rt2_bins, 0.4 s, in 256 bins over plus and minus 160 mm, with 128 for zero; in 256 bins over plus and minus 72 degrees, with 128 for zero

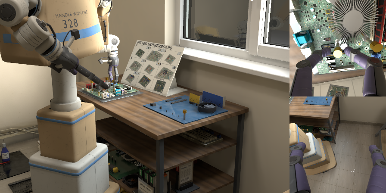R 323 -311 370, 19 74 -65, 93 -35 -12, 126, tips 0 -74 146, 0 74 147. L -127 641 78, 0 0 -100, -81 59 0, 26, tips 0 21 146, 0 -21 147. Base. Camera 921 -1224 651, -39 87 -30, 91 41 -1

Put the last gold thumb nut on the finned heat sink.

0 128 128 128 128 128 128 0 128 128 128 128 128 128 128 129 131 129 128 188 201 128 128 128 128 128 128 128 128 128
